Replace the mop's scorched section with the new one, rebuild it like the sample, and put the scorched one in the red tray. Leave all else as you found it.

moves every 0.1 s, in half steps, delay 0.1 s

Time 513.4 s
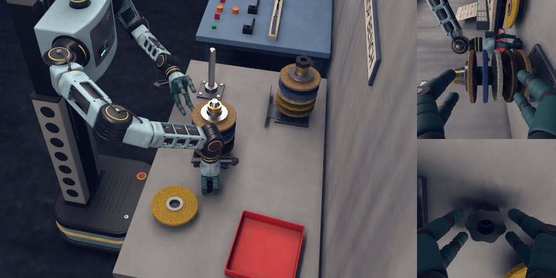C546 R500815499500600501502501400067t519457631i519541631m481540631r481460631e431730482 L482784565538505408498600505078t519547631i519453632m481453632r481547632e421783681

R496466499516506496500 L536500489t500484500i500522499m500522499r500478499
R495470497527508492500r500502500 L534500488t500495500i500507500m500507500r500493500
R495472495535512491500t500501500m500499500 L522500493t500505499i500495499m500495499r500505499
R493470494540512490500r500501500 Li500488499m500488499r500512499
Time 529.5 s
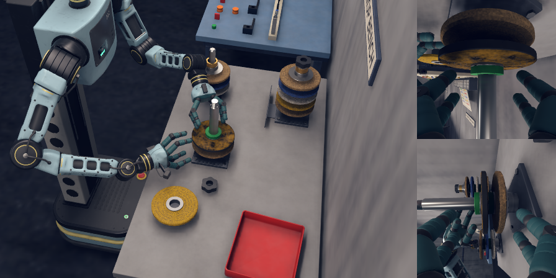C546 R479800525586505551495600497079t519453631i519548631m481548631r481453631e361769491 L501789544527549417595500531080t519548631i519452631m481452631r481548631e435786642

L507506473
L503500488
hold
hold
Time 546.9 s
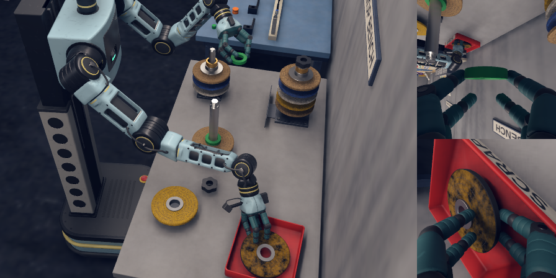C546 R536814448522579442472561574030t519477631i519523631m481523631r481477631e452765506 L525743580539549422590500544050t518532631i519466631m481479629r481521629e456773642

R493446513483500494500 Lt500480495i500531491m500514495r500486495
R494428509473500491500 Lt500483497i499527493m500504499r500496499
R489420510468500488500i500499500m500499500e475530516 Lt500487498i499522495m500493503r500507503
R482420514464500487500e469534517 Lt500490499i499517497m500489505r500511505
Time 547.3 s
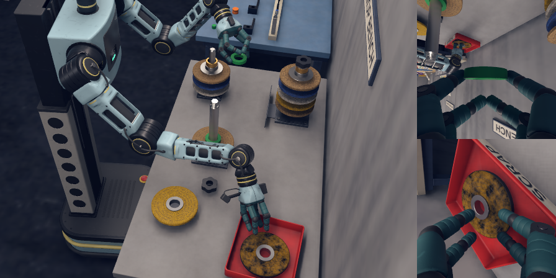C546 R535804450525572435475570567030t519477631i519523631m481523631r481477631e449770507 L525743580539549422590500544049t518532631i519466631m481492625r481508625e456773642

R463438521467492485500e442552516 Lt500492499i499514498m500487504r500513504
R444458531471482484500 Lt500493499i499512498m500489503r500511503
R420482545476472481500 Li499511498
R403496555478466482500 Lt500490498i499516497m500499500r500500499
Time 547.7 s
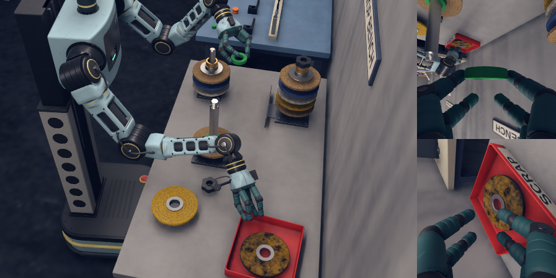C546 R529793454536556425478583551029t519477631i519523631m481523631r481477631e439778510 L525743580539549422590500544050t518533631i519466631m481480629r481520630e456773642

R391504563478462482500 Lt500486497i499523494m500508497r500492497
R386506565480462482500 Lt500481495i499531491m500517494r500483494
R386506565480462482500 Li499531491m500515495r500486495
R386506565480462482500e313490503 Lt500483496i499528493m500508498r500493498
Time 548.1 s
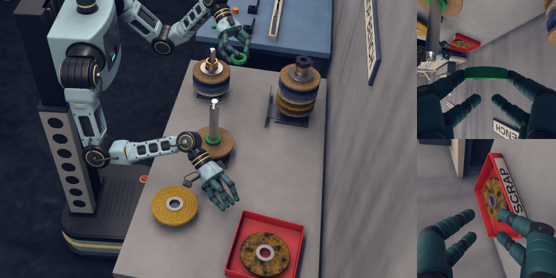C546 R511793465558542430478591536029t519477631i519523631m481523631r481477631e409789510 L524743580539549422590500544049t518532631i519466631m481488627r481512626e456773642

R387506568480460482500 Lt501486498i499523495m500497502r500503502
R387506568480460480500 Lt501490499i499519497m500490504r500510504
R388506566480460480500 Lt500492499i499515497m500487504r500512504
R391506563480462480500 Lt500493499i499513498m500488503r500512503
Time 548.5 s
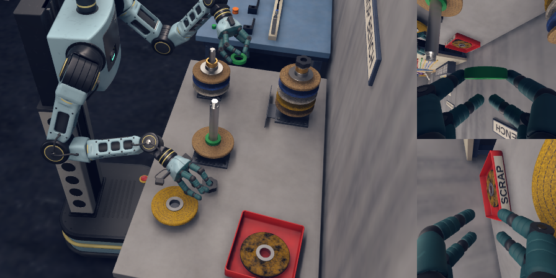C546 R492794476577526441482596519029t519477631i519523631m481522631r481477631e377785511 L524743580539549422590500544050t519532631i519466631m481487628r481513627e456773642

R405506556482466483500 Lt500493499i499511498m500491502r500509502
R424506546485472486500e432450627 Lt500491498i499515497m500498500r500502500
R453508531491482494500e469470602 Lt500487497i499522495m500507498r500493498
R477508517e491486560 Lt500481496i499530492m500516495r500484495
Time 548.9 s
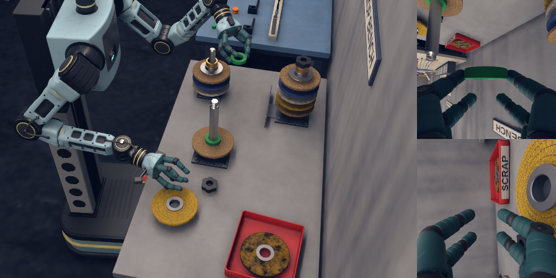C546 R476794486588513455489599507029t519477631i519523631m481522631r481477631e355773525 L524743580539549422590500544050t519532631i519466631m481478630r481522629e456773642

Re499496520 Lt500480495i499533490m500517494r500483494
R498502501 Lt500481496i499530491m500510496r500490496
Lt500485497i499524494m500499501r500501501
R498500501 Lt500489498i499519496m500490504r500510504
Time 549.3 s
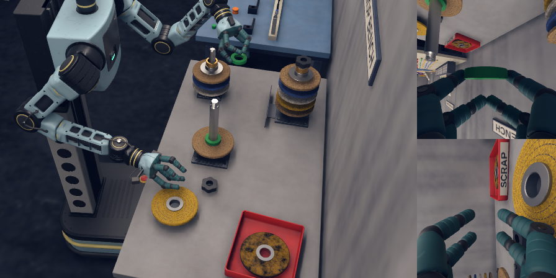C546 R475795487589513457489599506029t519477631i519523631m481522631r481477631e354771533 L525743580539549422590500544049t519532631i519466631m481493625r481507625e456773642

Lt500491499i499516497m500487504r500513504
Lt500493499i499513498m500488503r500512503
Lt500493499i499512498m500491502r500509502
R498500499 Lt500490498i500516497m500498500r500502500
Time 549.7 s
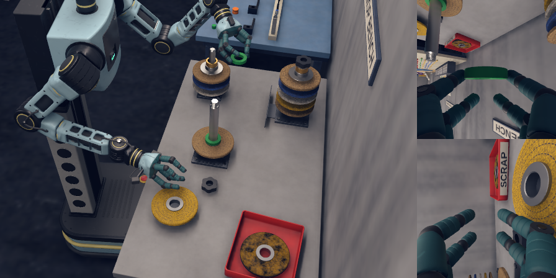C546 R475795487589512457489599506029t519477631i519523631m481522631r481477631e354771533 L525743580539549422590500544050t519532631i519466631m481481629r481519629e456773642

R499500498 Lt500486497i500523495m500507498r500493498
Lt500480495i500531491m500517494r500483494
Lt500479495i500533490m500517494r500483494
Lt500481496i500530492m500509497r500491497
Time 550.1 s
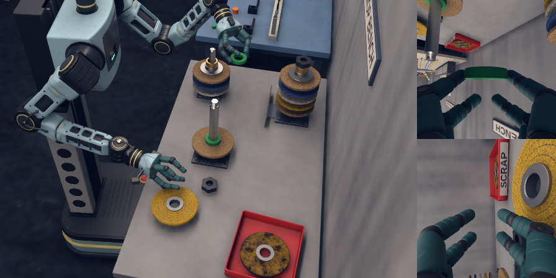C546 R475795487589512457489599506029t519477631i519523631m481522631r481477631e354772533 L525743580539549422590500544049t519532631i519466631m481488627r481512626e456773642

Lt500485497i500525494m500497501r500503501
Lt500489499i500520496m500490504r500510504
Lt500492500i500514498m500486505r500514505 B498502496
Lt500493500i500512498m500487504r500513504 B493508483
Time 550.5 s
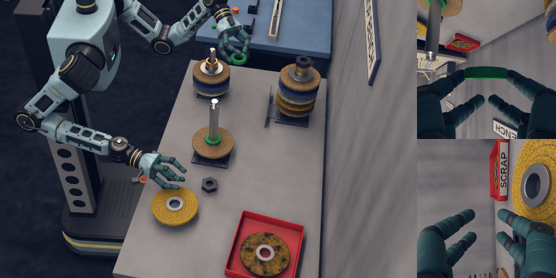C546 R475795487589512457489599506029t519477631i519523631m481522631r481477631e354772533 L525743580539549422590500544050t519532631i519466631m481488627r481512627e456773642

Lt500493499 B487515466
Lt500491498i500514497m500498500r500502500 B482520455
Lt500488497i500519496m500505498r500495498 B482520456
Lt500484496i500525494m500512496r500488496 B487515468
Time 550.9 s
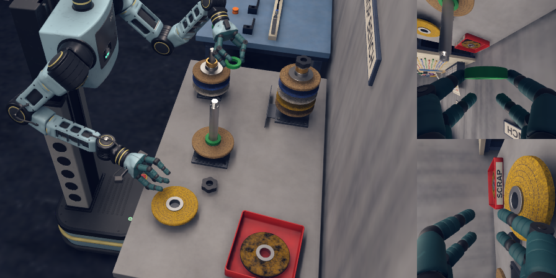C546 R459795485585513448490599507029t519477631i519523631m481522631r481477631e346771542 L518743573531549418594500535050t519532632i519466631m481478630r481522630e456773642

Lt500482496i500529493m500514496r500486496
Lt500483496i500527493m500509497r500491497
Lt500485497i500524494m500501500r500499500
Lt500489498i500520496m500494502r500506502
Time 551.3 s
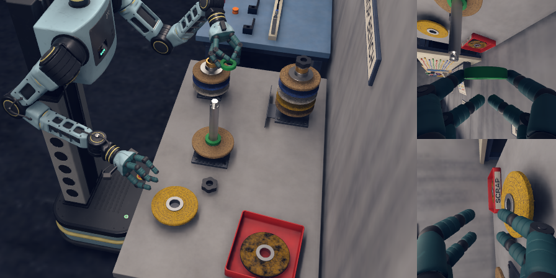C546 R453795486583513445490599507029t519477631i519523631m481522631r481477631e340772548 L516743571527549417595500531049t519532631i519466631m481491626r481509626e456773642

Lt500491499i500516497m500489503r500511503
R495496505 Lt500493499i500513498m500488503r500512503
hold
Lt500490499i500517497m500499501r500501501
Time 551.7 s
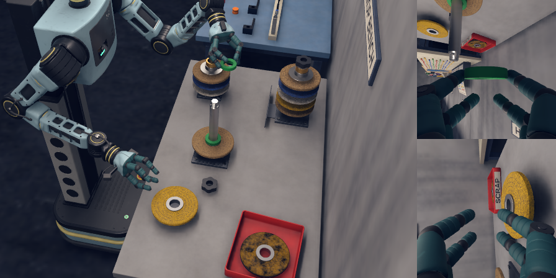C546 R453795486583512445490599507029t519477631i519523631m481522631r481477631e340771548 L515743571528549417595500531050t519532631i519466631m481481629r481519629e456773642

Lt500485497i500523495m500508498r500492498
Lt500479495i500532491m500518494r500482494
Li500532490
Lt500482496i500528492m500507497r500493497
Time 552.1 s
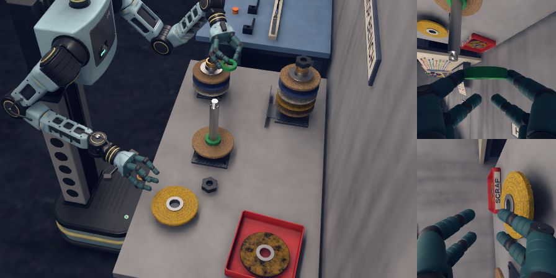C546 R453795485583513445490599507029t519477631i519523631m481522631r481477631e340771548 L515743571527549417595500531049t519532631i519466631m481489627r481511627e456773642

R498506501501500502500i500498499m500498499r500501500 Lt500486497i500523495m500495502r500505502
R492526506504500507500t500507498i500487496m500488496r500512497 Lt500490499i500518497m500489504r500511504
R489546510507500512500t500501500i500497499m500497499r500502499 Lt500492499i501514497m500487504r500513504
R491558510509500515500t500510497i500485495m500485495r500515495 Lt500494499i501512498m500488503r500512503
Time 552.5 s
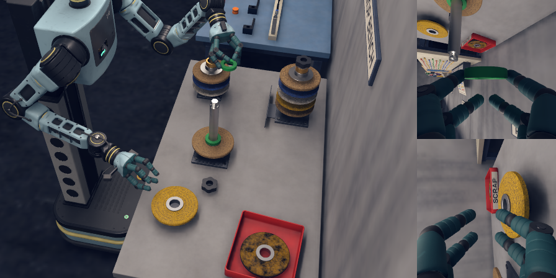C546 R453798486582515445487599509021t519480630i519517630m481517629r481482630e340771547 L515743571527549417595500531050t519532631i519466631m481487628r481513627e456773642

R494556507512500518500t500498502i500505502m500504502r500496502 Lr500508502
R499552502512500518500m500505502 Lt500490498i501517497m500501500r500499500
R503546497513498520500 Lt500485497i501524494m500510497r500490497
R510538492512498518500 Lt500478495i501533490m500519493r500481493
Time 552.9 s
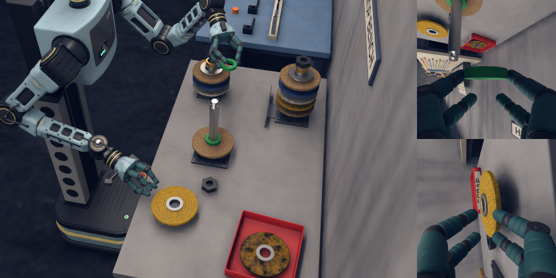C546 R452808487580527446478596515021t519480631i519518630m481517630r481482631e338771538 L515743571527549417595500531050t519532631i519466631m481479629r481521629e456773642

R515528489509500515500 Lt500479495i501533490m500516494r500484494
R522514485r500499500 Lt499482496i501529492m500507498r500493498
R525504484 Lt499486497i501523494m500495502r500505502
R518500488 Lt500489498i501518496m500489504r500511504
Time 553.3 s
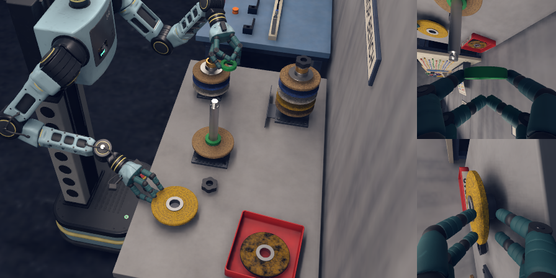C546 R456813484578535448471594519025t519479632i519520631m481520631r481480631e339772525 L515743571528549417595500531049t519532631i519466631m481493625r481507625e456773642

Lt500492499i501515498m500487504r500513504
Lt500494499i501512498m500487503r500513503
Li501512498m500492502r500508502
Lt500490499i501518497m500499500r500501500
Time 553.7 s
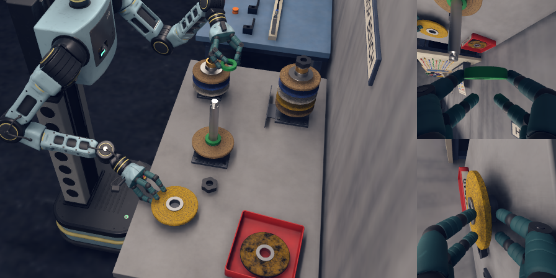C546 R457813483578536448470593520025t519479632i519520631m481520631r481479631e341773522 L515743571528549417595500531050t518532631i519466631m481480629r481520629e456773642

Rt500506500i500495500m500496500r500505500 Lt500485497i501525494m500510497r500490497
Lt500478495i501534490m500520493r500480493
Rt500506499i500495500m500496500r500505500 Lm500517493
Rt500506499i500495500m500496500r500505500 Lt500481495i501530491m500508497r500492497
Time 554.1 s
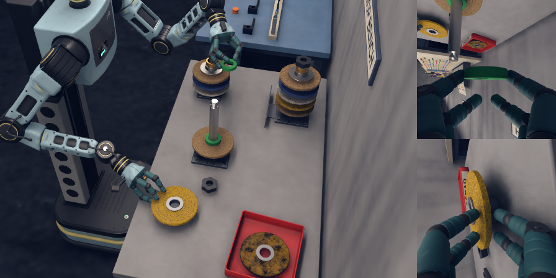C546 R457813483578536448470593520017t519484632i519517631m481517631r481483631e341773522 L515743571527549417595500531049t518532631i519467631m481490626r481510626e456773642

Rt500506500i500495500m500496500r500505500 Lt500485497i501524494m500495502r500505502
Rt500501500i500495500m500496500r500505500 Lt500489498i501519496m500490504r500511504
Rt500499500i500499500m500496500r500501500 Lt500492499i501515498m500487505r500513505
Rt500509496i500488495m500490496r500512495 Lt500493499i501512498m500487504r500513504
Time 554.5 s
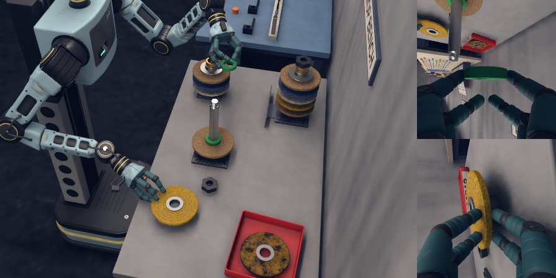C546 R457813483578535448470593519011t519486632i519514632m481514631r481486632e341773522 L515743571528549417595500531049t518532631i519466631m481488627r481512627e456773642

Rt500521490i500473485m500475486r500528484 Lr500508502
Rt500529483i500461472m500463474r500540471 Lt500491499i501516497m500499500r500501500
R498496501501500498500t500529482i500460470m500462472r500540470 Lt500487498i501522495m500507498r500494498
R498488501498500493500r500539471 Lt500483496i500529492m500514495r500486495
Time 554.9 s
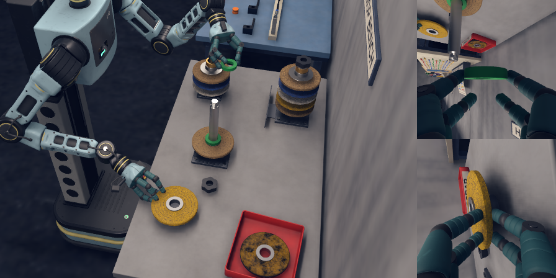C546 R457812483578535448471594519006t519490630i519512631m481512630r481489630e341773522 L515743571527549417595500531050t518532631i519466631m481479630r481521630e456773642

R498478501493500488500t500527484r500538472 Lr500488496
R499468502488500482500i500460470m500462472 Lt500484497i500525494m500506498r500494498
R501460504487498480500 Lt500487497i500522495m500497501r500503501
R505454505487494480500i500462472m500464474r500539470 Lt500490499i500517497m500491503r500509503
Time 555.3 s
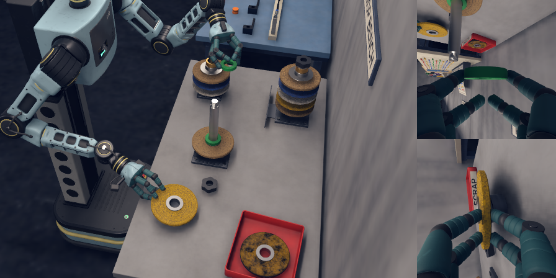C546 R458809483580527447478596515005t519489630i519510630m481510629r481488631e341774528 L515743571527549417595500531049t518532631i519466631m481490626r481510626e456773642

R511444507490488483500t500528483i500464474m500466476 Lt500492499i500514498m500488504r500511504
R525426508493476486500 Lt500493499i500512498m500490503r500510503
R538408512495466488500 Lt500491498i500515497m500496501r500504501
R547398516497458489500 Lt500488498i500520496m500504499r500497499
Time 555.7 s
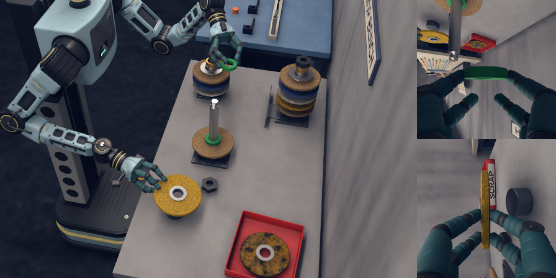C546 R461798485587516454486599508005t519488631i519510629m481509629r481488631e341774532 L516743571527549417595500531050t518532631i519466631m481479630r481520630e456773642

R551396517497456489500 Lt500483496i500527493m500512496r500488496
R551396519499456489500 Lt500481496i500530492m500514495r500486495
R550394521497456489500 Lt500483497i500527493m500509497r500491497
R548396523499458489500 Lt500485497i500524494m500501500r500499500
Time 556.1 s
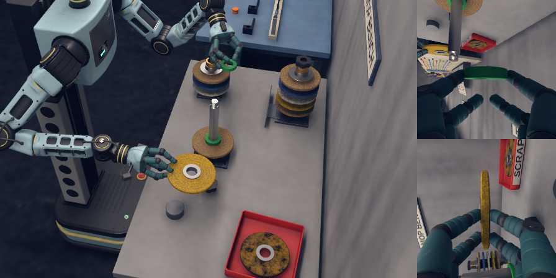C546 R470780488597511478490599504005t519488631i519510629m481509628r481488631e340765505 L515743571527549417595500531049t518532631i519466631m481490626r481510626e456773642

R547402525497458489500t500529482i500465475m500467477r500540468 Lt500489498i500519496m500492503r500508503
R542412528497458489500 Lt500491499i500515497m500488504r500512504
R538422535497456489500 Lt500493499i500512498m500488503r500512503
R536428551499458489500
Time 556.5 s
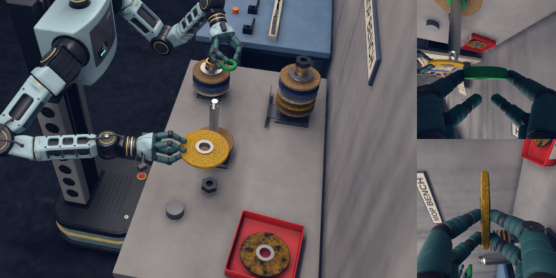C546 R479763492600505504495600501005t519488631i519510629m481509628r481488631e347754487 L515743571528549417595500531050t518532631i519466631m481484629r481516629e456773642

R533436571500458492500 Lt500491499i500516497m500498500r500502500
R528448592502458492500 Lt500487498i500522495m500507498r500493498
R522464607502458492500 Lt500481496i500530492m500515495r500485495
R518478614502458492500 Lt500480495i500532490m500516494r500484494
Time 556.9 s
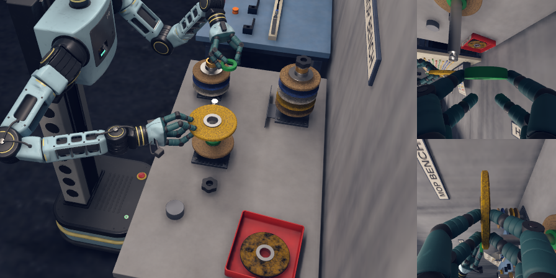C546 R485753506595500530500600500005t519488631i519510629m481509628r481488631e355749479 L515743571528549417595500531050t518532631i519466631m481482629r481518629e456773642

R513488609502462494500 Lt500482496i500529492m500509497r500491497
R508496587501472496500 Lt500485497i500524494m500498501r500502501
R506502566501482496500 Lt500489498i500519496m500490504r500510504
R503508550 Lt500492499i500515498m500487505r500513505
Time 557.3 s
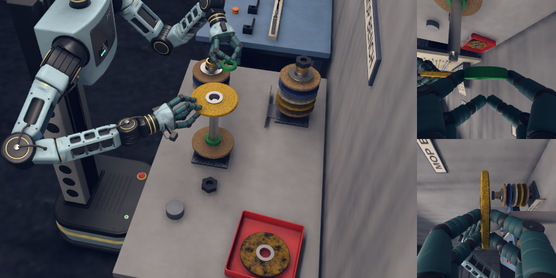C546 R487751523587497549502600502005t519488631i519510629m481509628r481488631e365751475 L516743571528549417595500531049t518532631i519466631m481491626r481509626e456773642

R503512542i500465476m500467478r500541467 Lt500493499i500512498m500487503r500513503
R501510529 Lr500508502
Lt500491499i500516497m500498500r500502500
Lt500487498i500522495m500507498r500493498
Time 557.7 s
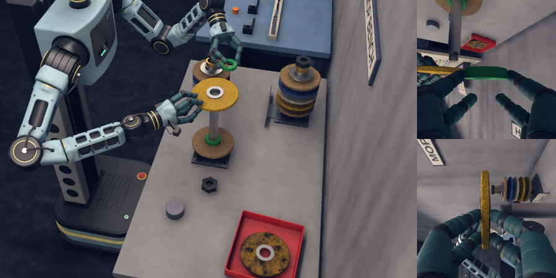C546 R488753530586496551503600502005t519488631i519510629m481509628r481488631e369754475 L515743571528549417595500531050t518532631i519466631m481478629r481522630e456773642

Lt500481496i500530492m500516495r500484495
Lt500480495i500532490m500516494r500484494
R498498501500500500500 Lt500482496i500528492m500509497r500491497
R498502501497500503500 Lt500486497i500523494m500498501r500503501
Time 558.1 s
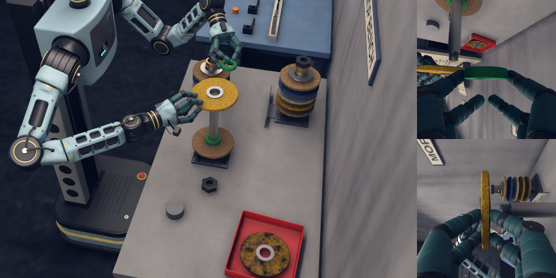C546 R488753530586496551503600502005t519488631i519510629m481509628r481488631e369754475 L515743571527549417595500531049t518532631i519466631m481492625r481508625e456773642

R497508503496500507500 Lt500489498i500518496m500490504r500510504
R497518503494500509500 Lt500492499i500515498m500487505r500513505
R498524501494500509500t500529481i500466477m500468479r500541466 Lt500494499i500512498m500487503r500512503
R498530501494500509500 Lm500492502r500508502
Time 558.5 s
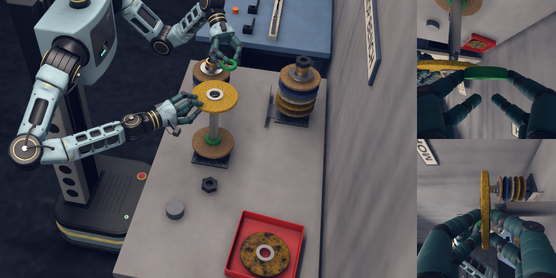C546 R488756530586501551499600499005t519488631i519510629m481509628r481488631e370750473 L515743571528549417595500531050t518532631i519466631m481483629r481517629e456773642

R498528501496500509500 Lt500491499i500516497m500498500r500502500
R497518503 Lt500487497i500522495m500507498r500494498
Lt500481496i500530492m500516495r500484495
Lt500479495i500532491m500517494r500483494
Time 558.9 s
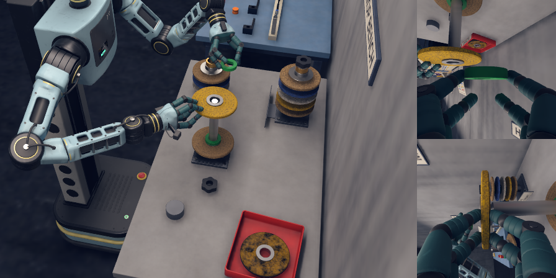C546 R488760530586507551494600497005t519488631i519510629m481509629r481488631e371748472 L515743571527549417595500531049t518532631i519466631m481481629r481519629e456773642

R498498501 Lt500481495i500530491m500510496r500490496
Lt500485497i500525494m500499501r500501501
R498502501t500520489i500476487m500478488r500531480 Lt500490499i500517497m500489504r500511504
R498510501t500505498i500494498m500495498r500508497 Lt500492500i500514498m500486505r500514505
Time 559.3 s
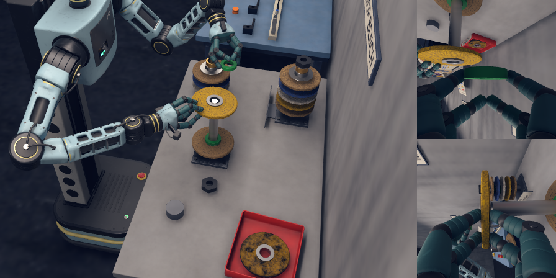C546 R488760530586507551494600497005t519488631i519510629m481509629r481488631e371747472 L515743571527549417595500531049t518532631i519466631m481492626r481508626e456773642

R497518503501500498500t500498500i500502500m500502500r500498500 Lt500494500i500511499m500486504r500514504
R498522501t500497500i500503500m500503500r500497500 Lt500493499m500491502r500509502
R498526501501500496500 Lt500491498i500514497m500498500r500502500
R498528501 Lt500488497i500519496m500505498r500495498
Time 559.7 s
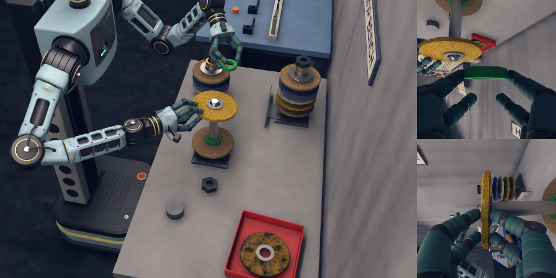C546 R488764530586506551495600497011t519485631i519512629m481512629r481485631e370751473 L515743571527549417595500531050t518533632i519466631m481478630r481522630e456773642

R498536501 Lt500484496i500526493m500513496r500487496
R498554501 Lt500482496i499529492m500514495r500486495
R496576501 L495498495t500483497i499527493m500509497r500490497
R496590501 L487498472t500485497i499524494m500501500r500498500
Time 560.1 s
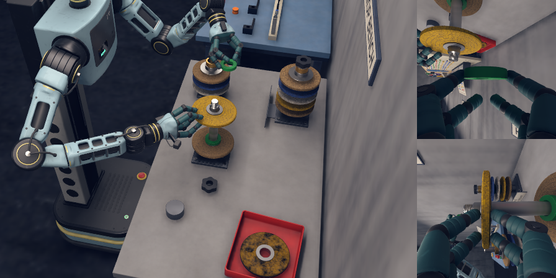C546 R488771530586505551496600497012t519485631i519513629m481513629r481485631e368758478 L515743571527549417595500531049t518532631i519466631m481489626r481511626e456773642

R494594500e490560555 L477498444t500489498i499520496m500494503r500506503
R494594500m500499500e492554554 L467498419t500491499i499516498m500490504r500511504
R494588500 L462498407t500493499i499513498m500489503r500512503
R496572501 L460498401t500494499i499511498m500490502r500510502
